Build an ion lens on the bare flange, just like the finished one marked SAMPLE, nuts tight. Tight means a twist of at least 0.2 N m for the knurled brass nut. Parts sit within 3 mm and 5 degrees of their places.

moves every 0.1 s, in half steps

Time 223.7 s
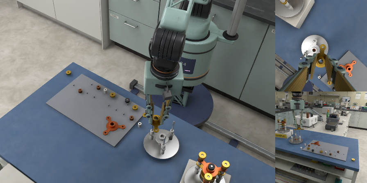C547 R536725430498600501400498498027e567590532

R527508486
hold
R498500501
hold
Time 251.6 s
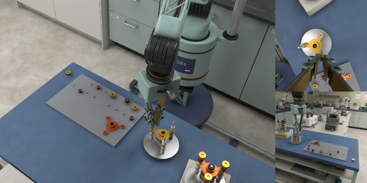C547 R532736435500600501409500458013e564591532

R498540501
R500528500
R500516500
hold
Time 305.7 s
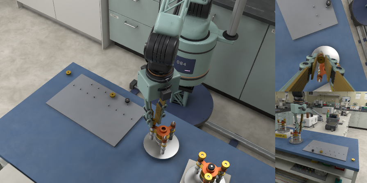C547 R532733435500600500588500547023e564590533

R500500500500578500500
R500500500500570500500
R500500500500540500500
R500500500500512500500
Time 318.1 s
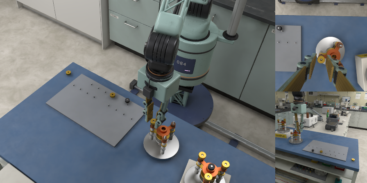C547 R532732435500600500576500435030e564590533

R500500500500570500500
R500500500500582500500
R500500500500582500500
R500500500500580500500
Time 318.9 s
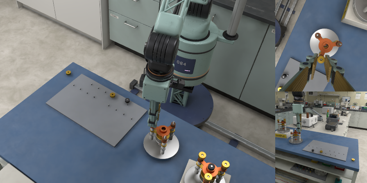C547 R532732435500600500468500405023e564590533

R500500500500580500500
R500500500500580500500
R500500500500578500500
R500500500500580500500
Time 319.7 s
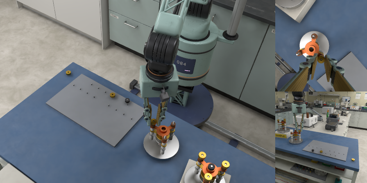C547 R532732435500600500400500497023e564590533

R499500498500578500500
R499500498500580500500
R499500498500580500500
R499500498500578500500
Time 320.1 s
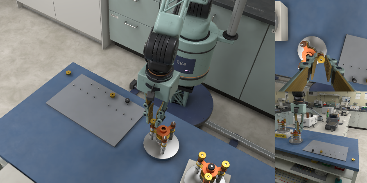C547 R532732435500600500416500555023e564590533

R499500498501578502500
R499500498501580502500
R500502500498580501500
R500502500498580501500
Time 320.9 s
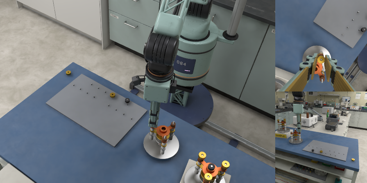C547 R532733435500600500522499597023e564590532

R500500500500580500500
R500500500500580500500
R500500500500580500500
R500502500500580500500
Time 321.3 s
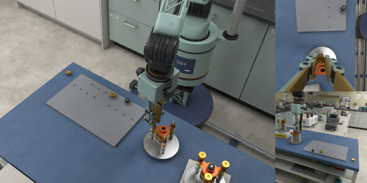C547 R532733435500600500574500567023e564590532

R500502500500580500500
R500502500500578500500
R500502500500578500500
R500502500500570500500
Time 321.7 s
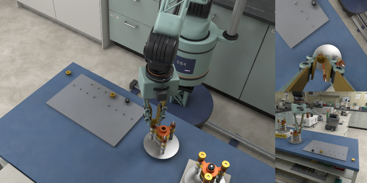C547 R532733435500600500598500520023e564590533

R500502500500540500500
hold
hold
R500500500500466500510
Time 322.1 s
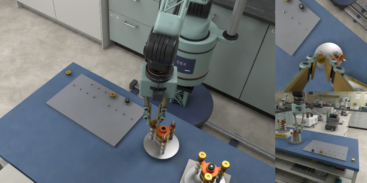C547 R532733435500600500600500494023e564590533

R500500500500432500500
R500500500500418500500
R500500500500418500500
R500500500500420500500
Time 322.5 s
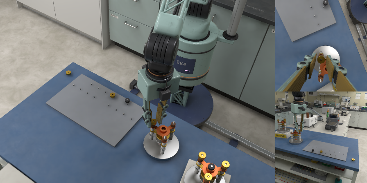C547 R532733435500600500591500542033e564590533

R500500500500420500500
R500500500500420500500
R500500500500422500500
R500500500500422500500
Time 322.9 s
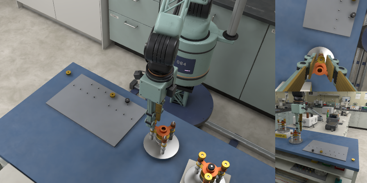C547 R532733435500600500550500586033e564590533

R500500500500420500500
R500500500500420500500
R500500500500420500500
R500500500500420500500
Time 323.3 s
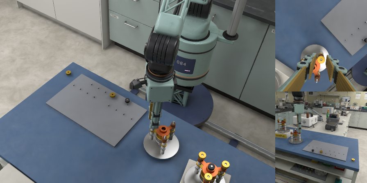C547 R532733435500600500484500599033e564590533

R500500500500422500500
R500500500500422500500
R500498500500420500500
R500498500500420500500
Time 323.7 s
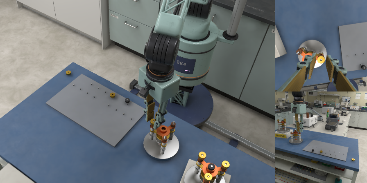C547 R532733435500600500430500572033e564590533

R499500498500422500500
R499500498500422500500
R500500500500420500500
R501500502500420500500
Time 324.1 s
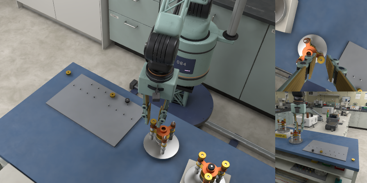C547 R532732435500600500404500527033e564590533

R500500500500420500500
R500500500500420500500
R500500500500420500500
R500500500500422500500
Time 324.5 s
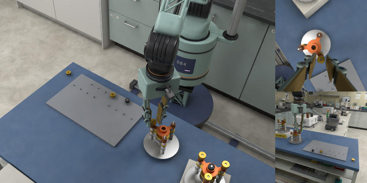C547 R532733435500600500406500466033e564590533

R500500500500422500500
R500500500500420500500
R500500500500420500500
R500500500500422500500
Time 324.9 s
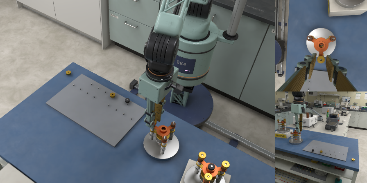C547 R532733435500600500442500418033e564590533

R500500500500422500500
R500500500500420500500
R500500500500420500500
R500500500500420500500
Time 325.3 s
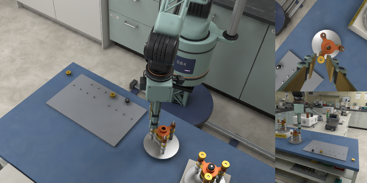C547 R532732435500600500507500400033e564590533

R500500500500420500500
R500498500500420500500
R500498500500422500500
R500500500500422500467
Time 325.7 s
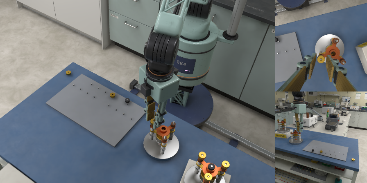C547 R532732435500600500563500422033e564590533

R500500500500464500500
R500500500500528500500
R500500500500570500500
R500500500500582500500
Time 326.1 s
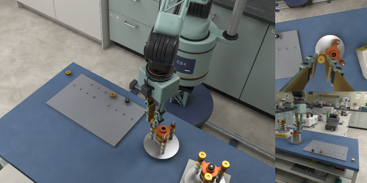C547 R532732435500600500557500418022e564590533

R500500500500582500500
R500500500500580500500
R500500500500580500500
R500500500500580500500
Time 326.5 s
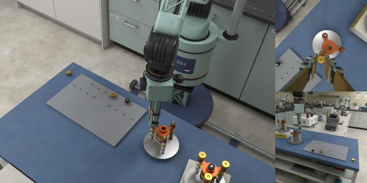C547 R532732435500600500499500400022e564590533

R500500500500580500500
R500500500500580500500
R500500500500572500500
R500500500500542500500
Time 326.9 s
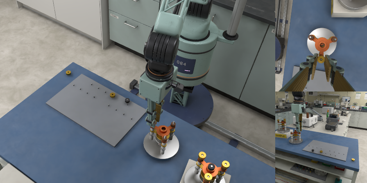C547 R532732435500600500443500418022e564590533

R500500500500514500500
hold
hold
R500500500500532500500
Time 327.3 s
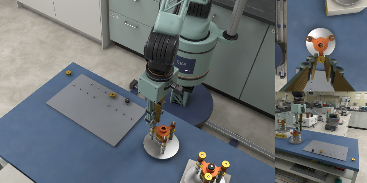C547 R532732435500600500438500421022e564590533

R500500500500568500500
R500500500500580500500
R499500498500580500500
R499500498500580500500
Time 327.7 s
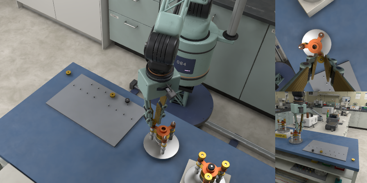C547 R532732435500600500406500466022e564590533

R499500498500580500500
R499500498500580500500
R499500498500580500500
R499500498500580500500
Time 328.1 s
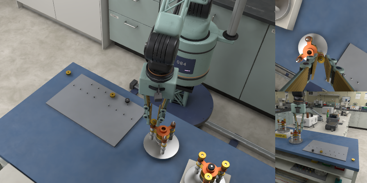C547 R532732435500600500403500526022e564590533

R499502498500580500500
R499502498500580500500
R499502498500580500500
R500502500500580500500
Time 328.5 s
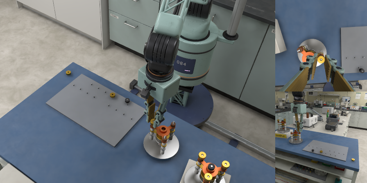C547 R532732435500600500435500576022e564590532

R500502500500564500500
R500500500500542500500
R500500500500530500500
R500500500500528500500
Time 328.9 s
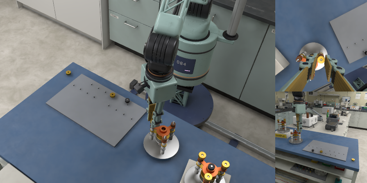C547 R532733435500600500467500594024e564591532

R500500500500528500500
R500500500500526500500
R500500500500534500500
R500500500500554500500
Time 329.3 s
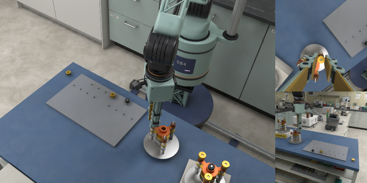C547 R532733435500600500485500599024e564590533

R500500500500572500500
R500500500500578500500
R500500500500580500500
R500500500500564500500
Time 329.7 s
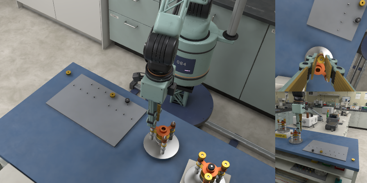C547 R532733435500600500537500593024e564590533

R500500500500542500500
R500500500500528500500
R500500500500526500500
R500500500500526500500
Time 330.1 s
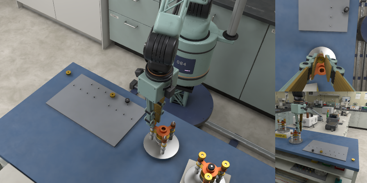C547 R532733435501600500564500576023e564590533

R500500500500526500500
R500500500500532500500
R500500500500552500500
R500500500500568500500
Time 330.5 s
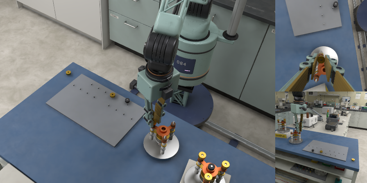C547 R532733435500600500585500553024e564590533

R500500500500476500500
hold
hold
hold
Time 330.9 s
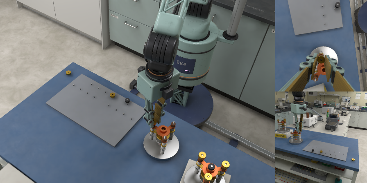C547 R532733435500600500578500562023e564590533

hold
R500500500500524500500
R500500500500544500500
R500500500500552500500
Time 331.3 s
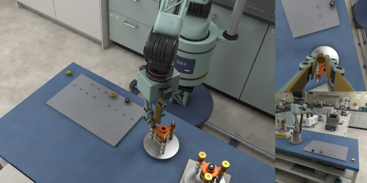C547 R532733435500600500587500549024e564590533

R500500500500548500500
R500500500500530500500
R500500500500512500500
hold
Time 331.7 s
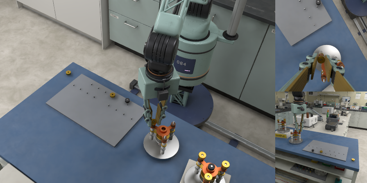C547 R532733435500600500596500528024e564590533

hold
R500500500500500500510
R500500500500500500509
hold
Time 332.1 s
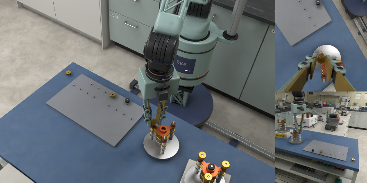C547 R532733435500600500596500528028e564590533

hold
hold
hold
R495468507500484500500
R486442517500466500500
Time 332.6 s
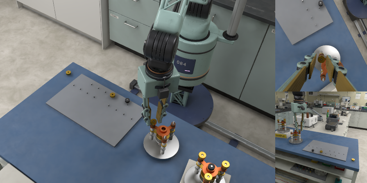C547 R531728436500600500593500536033e564589534

R472450539500448500500
R459484554500436500500
R454506561502430499500
R456512560503430500500
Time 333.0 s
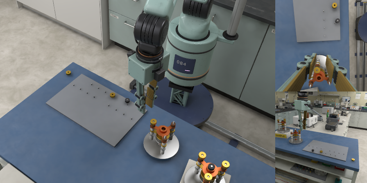C547 R524724446501600499571500571033e562584543

R458520553503430500500
R461520556501428502500
R461524553501428502500
R464526551501430502500
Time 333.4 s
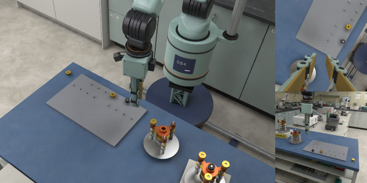C547 R514730459501600499517501598033e558582549

R461526547501430502500
R463526549501430502500
R464526548503430503500
R465526549503430503500
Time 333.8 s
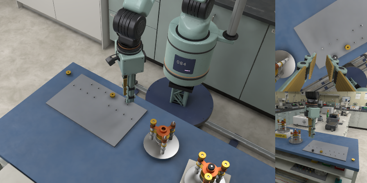C547 R506736469501600499464501593033e553581552

R464528548501430502500
R463530549501430502500
R462532552501430502500
R462532552501430502500
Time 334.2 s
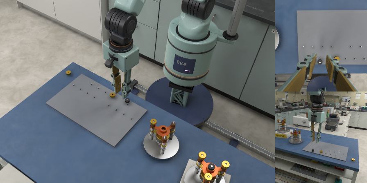C547 R498743481501600499421501562033e548581555

R459536554501430502500
R458538553500430503500
R464534551500440503500
R469528541503454503500
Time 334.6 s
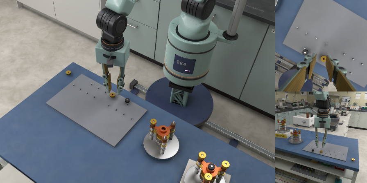C547 R490750492501600499402501518033e542582558

R482516522503474503500
R495506507
hold
hold
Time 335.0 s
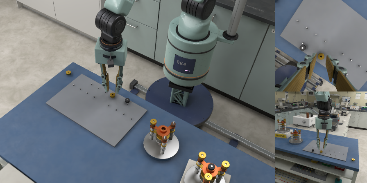C547 R488752493500600500401500511033e540583558

R500514500
R500528500
R499538498
R500534500
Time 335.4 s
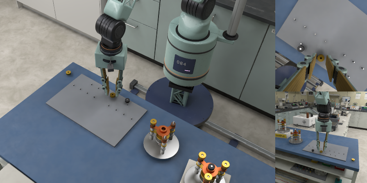C547 R488757493500600500401500511033e538585555

R500524500
R500516500
hold
R500502500
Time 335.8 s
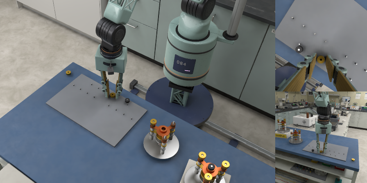C547 R488761493500600500401500511033e537587553

hold
R500500500500500500467
hold
hold
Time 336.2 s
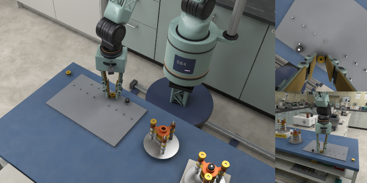C547 R488761493500600500401500511032e537587553

hold
hold
hold
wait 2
R500480500
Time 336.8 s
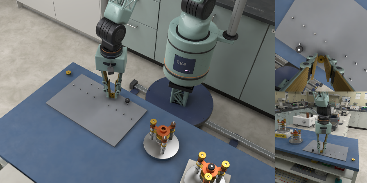C547 R488760493500600500401500511022e537587553

R502458496500496500500
R513434484500476500500
R523426468502454499500
R536428452502440499500
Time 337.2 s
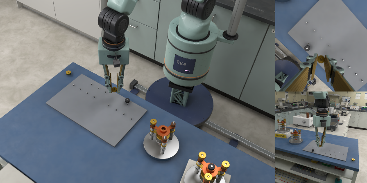C547 R492746489499600500401499487022e543582558

R543444439502434499500
R549456434502430499500
R549464434499430498500
R547468435499432498500
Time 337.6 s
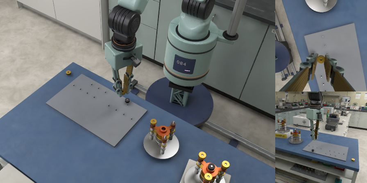C547 R502736475499600501420499439022e551580555

R545472435497432497500
R546476436497432497500
R544478437499432498500
R546478436499432498500
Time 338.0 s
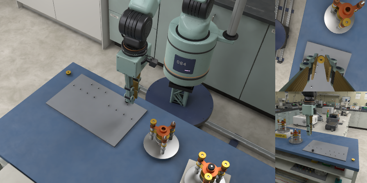C547 R511731463499600501456500410022e556582550

R546480436499434498500
R546484436499434498500
R546486436497432497500
R546486433497432497500
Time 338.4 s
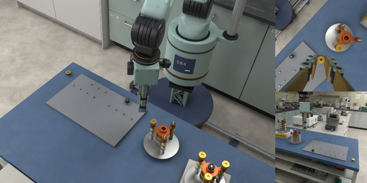C547 R522727447500600501513501401022e560585543

R549486431499434498500
R551492430497434500500
R552496428499432498500
R554498424497432497500
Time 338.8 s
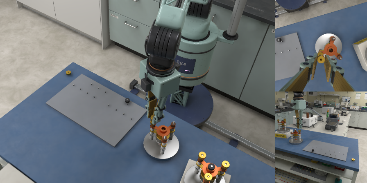C547 R532725433499600501555501416022e565589534

R556504423497436497500
R547510435496448498500
R533514452496464498500
R516510476496482498500
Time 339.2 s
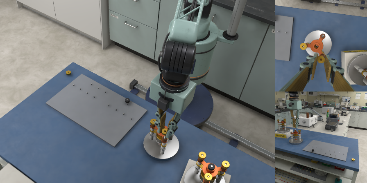C547 R542727418500600501584501446022e569596524

R505504493
R501498502497500500500
hold
hold
hold
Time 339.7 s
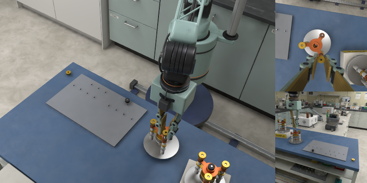C547 R542727418500600500584500446022e569596524

hold
R499504498
R499508498
R498510501
R498508501
